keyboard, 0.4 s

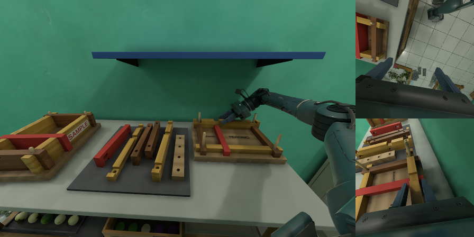R 232 311 570, -79 61 4, 5 0 100, 35. L -534 84 86, 1 100 0, 6 0 -100, 110. Base. Camera 1239, 0 47 88, 100 0 0

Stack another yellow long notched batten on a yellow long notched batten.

R> a17 r56 s8 e5 l1 z3
